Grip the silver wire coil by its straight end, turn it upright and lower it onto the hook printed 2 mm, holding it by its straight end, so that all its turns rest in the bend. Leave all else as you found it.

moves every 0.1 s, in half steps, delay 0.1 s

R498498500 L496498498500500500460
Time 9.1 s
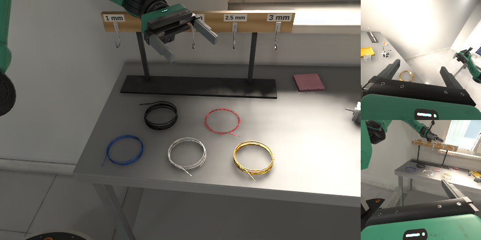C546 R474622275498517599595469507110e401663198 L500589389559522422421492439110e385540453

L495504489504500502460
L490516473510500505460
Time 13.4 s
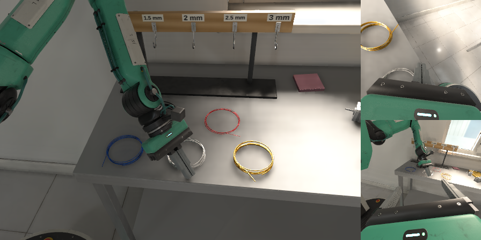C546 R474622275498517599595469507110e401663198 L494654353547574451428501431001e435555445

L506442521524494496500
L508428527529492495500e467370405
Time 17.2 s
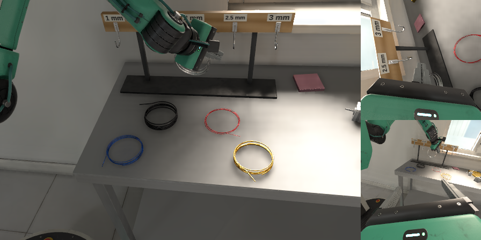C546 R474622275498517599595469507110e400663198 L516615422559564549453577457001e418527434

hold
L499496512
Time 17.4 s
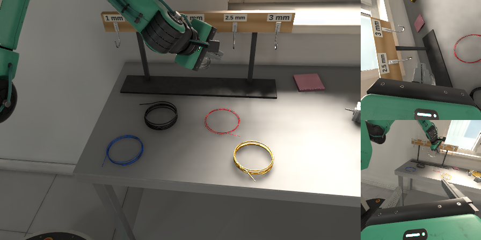C546 R474622275498517599595469507110e400663198 L516615422559564549453577457001e417527434

L502494526
L503492534
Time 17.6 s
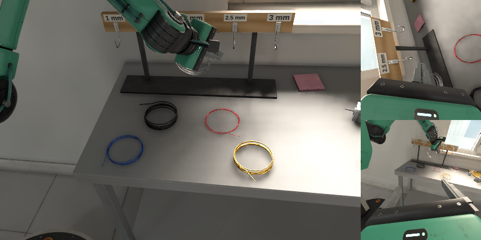C546 R474622275498517599595469507110e400663198 L516615422559564549453577457001e417527434

L505494535
L505496535
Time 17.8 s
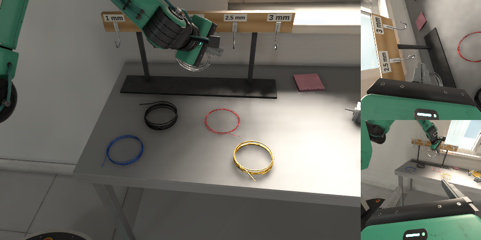C546 R474622275498517599595469507110e400663198 L517615426559564549453577457001e416527435

L503502534
L500512524
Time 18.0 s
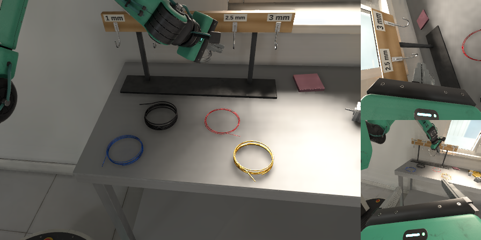C546 R474622275498517599595469507110e400663198 L518615430559564549452577457001e414528437

L499524512
L498528502
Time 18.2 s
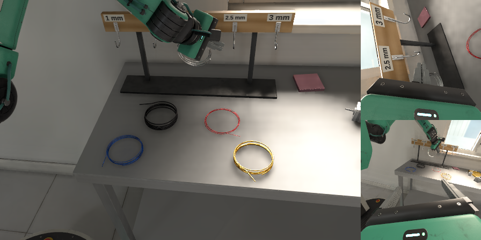C546 R474622275498517599595469507110e400663198 L518616433559564549453577457001e414529438

L498526500
L496518498
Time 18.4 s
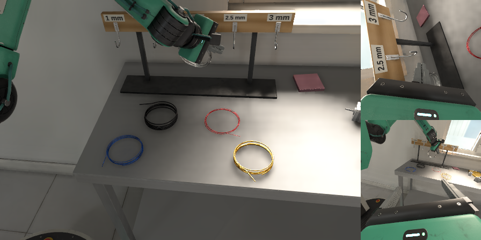C546 R474622275498517599595469507110e400663198 L518618434559564549453577457001e416531439

L496512498
L498506498
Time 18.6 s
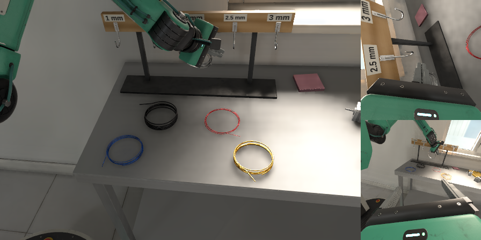C546 R474622275498517599595469507110e401663198 L518622434559564549453577457001e417532439

hold
hold
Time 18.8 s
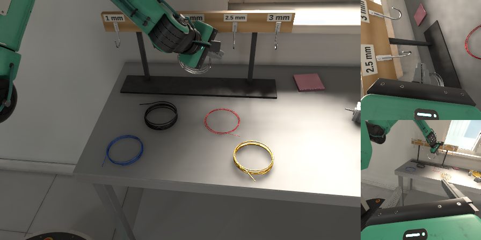C546 R474622275498517599595469507110e400663198 L518623434559564549453577457001e417533440

hold
hold
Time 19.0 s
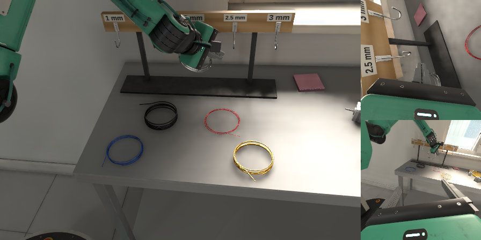C546 R474622275498517599595469507110e400663198 L518623434559564549453577457001e418533440

hold
hold
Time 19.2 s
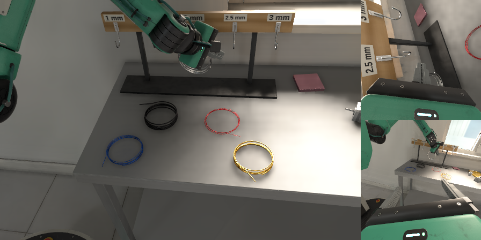C546 R474622275498517599595469507110e400663198 L518623433559564549453577457001e418533440

hold
hold
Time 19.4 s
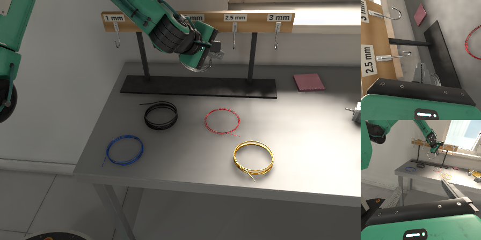C546 R474622275498517599595469507110e400663198 L518623433559564549453577457001e418533440

hold
L496496498500500500513
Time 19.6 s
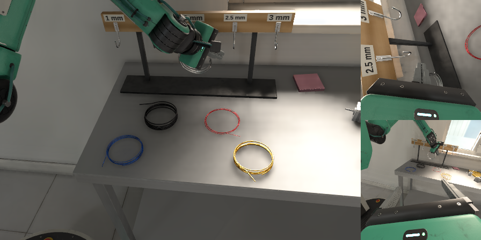C546 R474622275498517599595469507110e400663198 L518623433559564549453577457001e418533440

hold
hold
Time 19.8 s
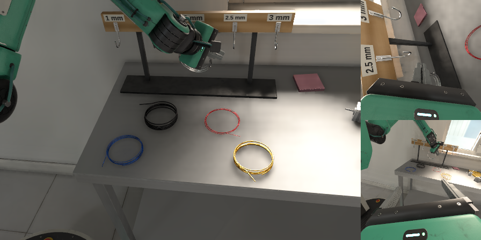C546 R474622275498517599595469507110e400663198 L518623433559564549453577457003e418533439

L498498500
hold
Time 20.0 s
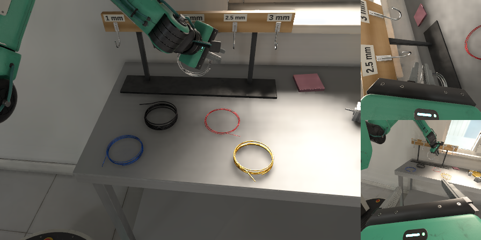C546 R474622275498517599595469507110e400663198 L518623433559564549452577457014e417533439

hold
L496496498
